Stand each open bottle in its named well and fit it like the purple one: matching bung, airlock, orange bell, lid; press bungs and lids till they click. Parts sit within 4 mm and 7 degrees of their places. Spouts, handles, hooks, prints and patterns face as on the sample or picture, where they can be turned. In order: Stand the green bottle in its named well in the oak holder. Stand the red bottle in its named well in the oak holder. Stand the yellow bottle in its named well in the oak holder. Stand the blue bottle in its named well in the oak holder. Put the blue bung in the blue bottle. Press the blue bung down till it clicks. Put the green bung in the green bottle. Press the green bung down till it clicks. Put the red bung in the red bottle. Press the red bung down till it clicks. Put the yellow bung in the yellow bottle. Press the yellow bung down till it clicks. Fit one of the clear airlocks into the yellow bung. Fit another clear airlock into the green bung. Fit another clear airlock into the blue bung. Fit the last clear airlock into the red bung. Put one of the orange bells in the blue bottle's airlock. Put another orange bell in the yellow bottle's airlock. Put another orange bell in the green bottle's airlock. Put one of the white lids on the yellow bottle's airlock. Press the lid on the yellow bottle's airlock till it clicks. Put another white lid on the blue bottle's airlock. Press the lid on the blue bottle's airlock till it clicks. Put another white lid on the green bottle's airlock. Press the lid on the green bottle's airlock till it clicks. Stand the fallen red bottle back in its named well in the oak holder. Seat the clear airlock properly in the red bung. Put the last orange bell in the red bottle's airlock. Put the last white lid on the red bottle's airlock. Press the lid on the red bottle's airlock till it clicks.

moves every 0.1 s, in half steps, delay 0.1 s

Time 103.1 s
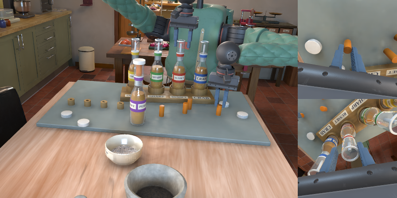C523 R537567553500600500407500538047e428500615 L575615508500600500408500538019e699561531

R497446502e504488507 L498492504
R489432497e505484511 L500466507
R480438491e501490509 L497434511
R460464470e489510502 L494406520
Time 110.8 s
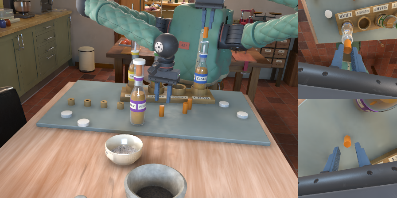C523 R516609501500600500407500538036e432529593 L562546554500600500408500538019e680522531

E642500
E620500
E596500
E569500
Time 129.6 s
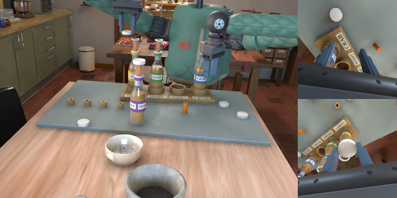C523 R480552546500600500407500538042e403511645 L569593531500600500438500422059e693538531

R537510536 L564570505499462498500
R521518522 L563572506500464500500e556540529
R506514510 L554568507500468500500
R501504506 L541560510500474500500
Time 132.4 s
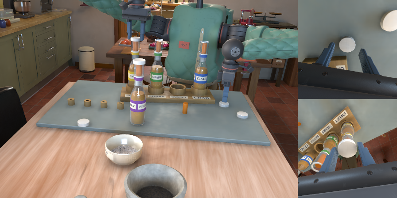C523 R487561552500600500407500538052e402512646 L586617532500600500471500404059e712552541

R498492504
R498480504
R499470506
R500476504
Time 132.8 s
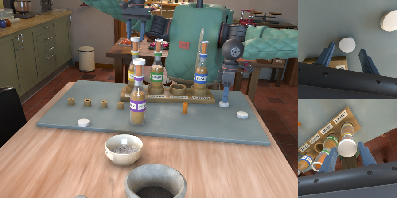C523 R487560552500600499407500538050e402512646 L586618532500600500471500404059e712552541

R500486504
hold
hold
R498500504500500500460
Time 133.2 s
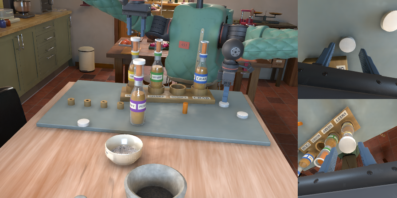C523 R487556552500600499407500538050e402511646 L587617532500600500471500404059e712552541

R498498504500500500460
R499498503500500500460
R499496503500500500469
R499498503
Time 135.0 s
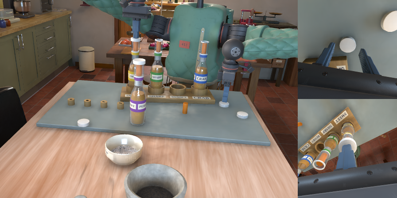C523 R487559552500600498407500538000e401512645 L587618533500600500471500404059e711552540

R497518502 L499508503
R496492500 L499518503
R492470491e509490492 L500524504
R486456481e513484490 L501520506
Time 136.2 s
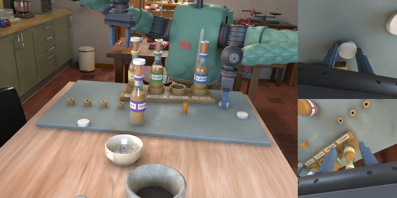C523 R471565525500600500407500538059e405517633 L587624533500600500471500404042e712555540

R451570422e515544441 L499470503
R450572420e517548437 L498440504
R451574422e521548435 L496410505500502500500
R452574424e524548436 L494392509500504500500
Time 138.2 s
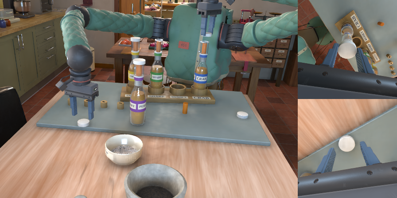C523 R443618478500600500407500538059e416545602 L562553553500600500427500431042e685517534

hold
L500498504
hold
hold
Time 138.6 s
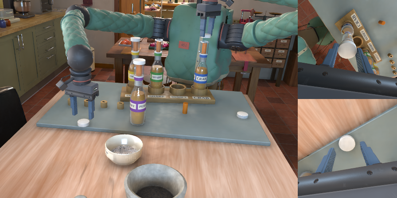C523 R443617478500600500407500538059e416545602 L562554554500600500427500432042e684518534

hold
L499500503
hold
hold
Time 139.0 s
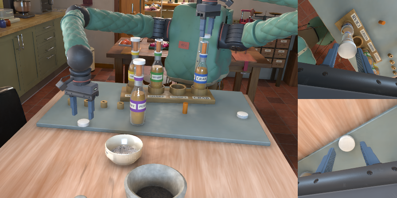C523 R443617478500600500407500538059e416545602 L562554554500600500427500432042e684518534

hold
L502508503500502500500
L504518502
L503522501e500516493
L501520502e499512494
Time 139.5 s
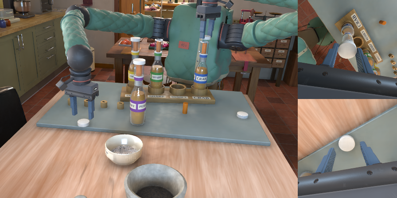C523 R443617478500600500407500538059e416545602 L562557554500600500426500432042e685519534

L499516503
L498512504500500500510
L499512503502500499508
hold
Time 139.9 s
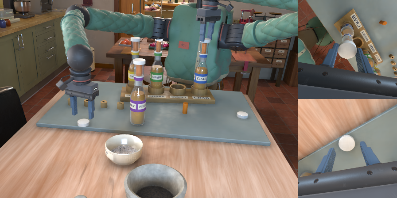C523 R443617478500600500407500538059e416545602 L562559553499600499426499432042e685520534

hold
L500496504
L500482507
L498470508
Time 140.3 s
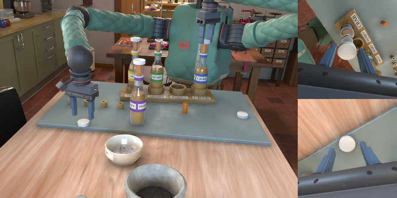C523 R443618478500600500407500538059e416545602 L562561553500600500426500432050e685521533

L497472507
L498484504
hold
hold
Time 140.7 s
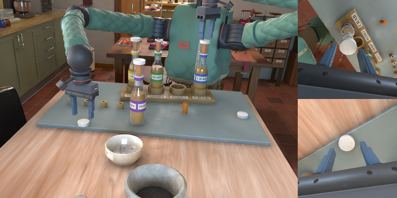C523 R443617478500600500407500538059e416545602 L562557554500600500426500432050e685519534

L499498503498500501460
L499496503498500501460
L499496503500500500460
L499496503500500500469
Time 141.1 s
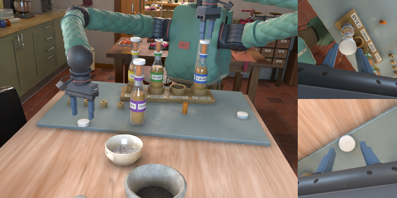C523 R443617478500600500407500538059e416545602 L562557554500600500426499432031e685519534

hold
hold
hold
hold
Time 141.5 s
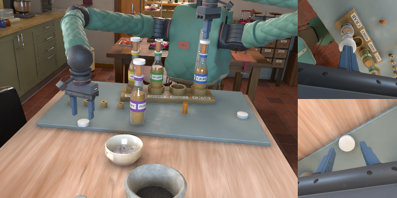C523 R443617478500600500407500538059e416545602 L562557554500600500426500432000e685519534

L500500504
L500512504
L499526503
L499530503e495514492
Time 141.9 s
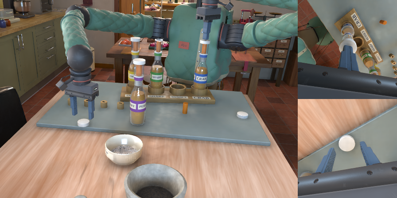C523 R443617478500600500407500538059e416545602 L562558554499600500426500432000e685519534

L499530503
L499536503
L500542500
hold
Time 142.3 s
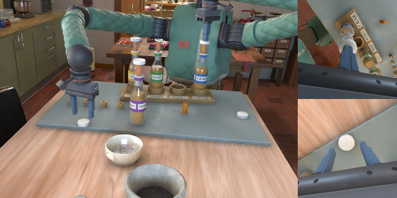C523 R443617479500600500407500538059e416545602 L562559554499600499426498432000e685519534

L500542500
hold
hold
R501508502
R503518501
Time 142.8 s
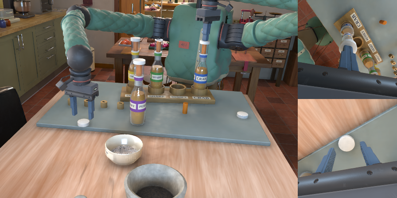C523 R443618478500600500407500538059e416546601 L562559554499600499426499432000e685520533

R503528501
R500524500
R499518503
R501510502
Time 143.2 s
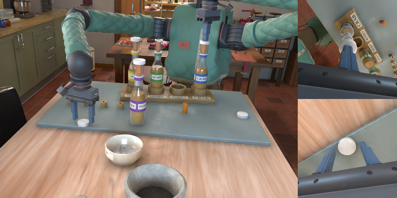C523 R443623478500600500407500538059e416548601 L562559554499600499426499432000e685520533

hold
hold
R500498500500500500477
hold
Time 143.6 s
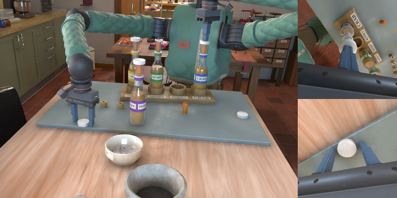C523 R443624478500600500407500538059e416549601 L562559554499600499426499432000e685520533

hold
R501496502
R501492502 L501538502
R503472505 L501516502
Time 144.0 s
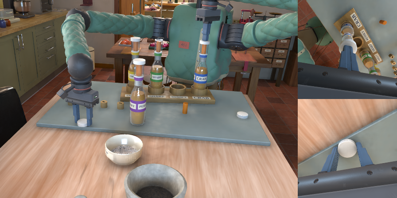C523 R443625478500600500407500538041e416549601 L562559554499600499426499432000e685520533

R505448508 L501490502
R516428518 L506460501502508499500
R527422532e499464510 L510434501500516500500e499484506
R541414550e496458517 L514432500498526501500
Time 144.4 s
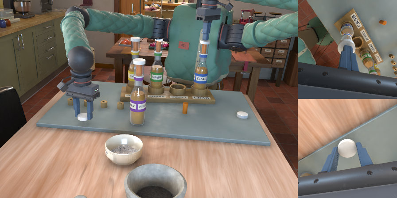C523 R445617479500600500407500538041e415545603 L562557553500600500425500434000e685520534

R547412560e494460520 L517450497498534501500
R552414562e495462522 L518468491499540498500
R554420561e497464521 L518480487499540498500
R558426563e498464520 L517488485500540500500
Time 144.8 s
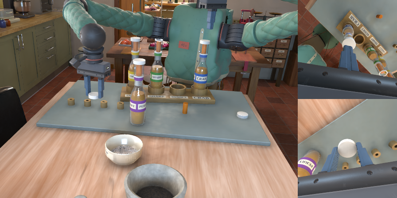C523 R454599490499600499407500538041e412534611 L565546552500600500412499452000e687518535

R563424567 L518494487500540500540
R561426568 L516500492500536500540
R563426571 L516506495499534498540
R563430571e502468518 L508506497500520500540
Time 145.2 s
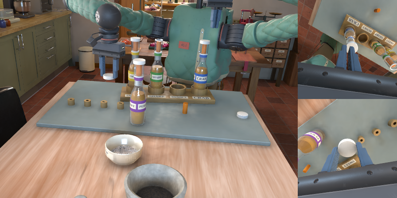C523 R466584503499600499407500538041e410525618 L569544549500600500403499478017e689522535

R563432571e505466516 L503502501500508500522
R564432573e505468516
R564436573e507470515
R565436575e508468514
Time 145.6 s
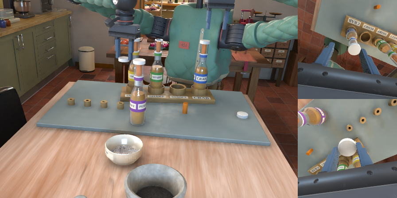C523 R479571517499600499407500538041e410517624 L570545548500600500401500487060e690524534

R568440575e510468513
R569442577e511470510
R570444579e512470509
R570450579e512470509
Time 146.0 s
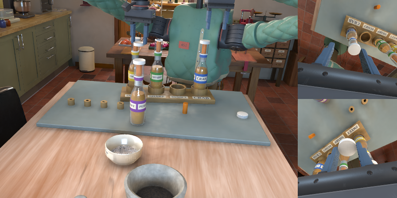C523 R493558532499600499407500538041e411509629 L570545548500600500401500487060e690524534

R570458579e514470508
R563478571e511480503
R552498562e508490497
R535514542
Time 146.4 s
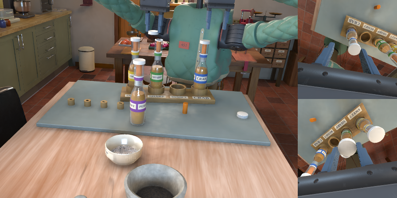C523 R507550547499600499407500538041e414502632 L570545548500600500401500487060e690524534

R519522523 L497498502
R506516510
R500506507
hold
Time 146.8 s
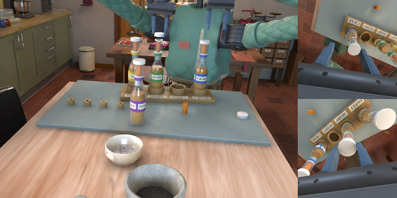C523 R512554552500600500407500538041e414502632 L570545548500600500401500487060e690524534

hold
hold
hold
R498506501
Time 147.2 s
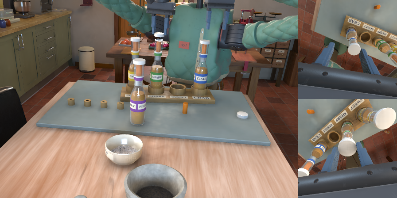C523 R512554553500600500407500538041e414502632 L570545548500600500401500487060e690524534

R499514503
R499520503
R498518504
R498516504
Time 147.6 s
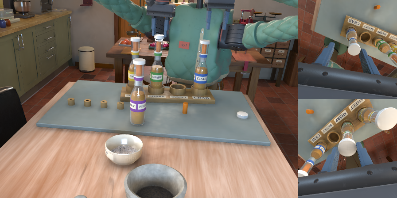C523 R512557552500600500407500538041e414503631 L570545548500600500401500487060e690524534

R499512503499500498510
R499506503500500500508
hold
hold
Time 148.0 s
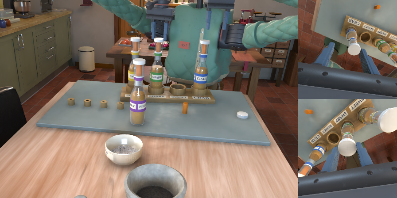C523 R512560552500600500407500538045e413505631 L570545548500600500401500487060e690524534

hold
R500488504e503496498
R500480504
R499480503
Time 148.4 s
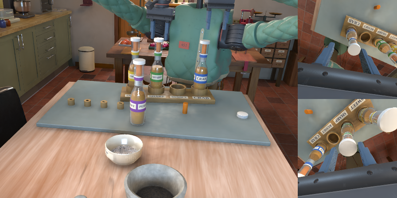C523 R512559552500600500407500538049e413504631 L570546548500600500401500487060e690524534

R498488504
hold
hold
R498498501499500498460
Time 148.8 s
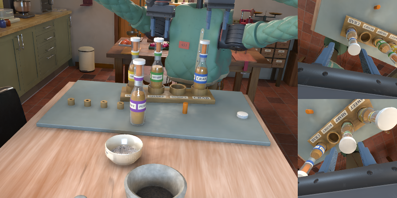C523 R512557553500600500407500538049e414503632 L570545548500600500401500487060e690524534

R499498503499500498460
R499498503500500500460
R499498503500500500460
R499496503500500500476
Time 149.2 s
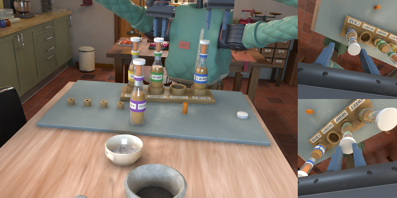C523 R512557552500600500407500538013e414503632 L570545548500600500401500487060e690524534

hold
R498500504
R498512504
R499526503
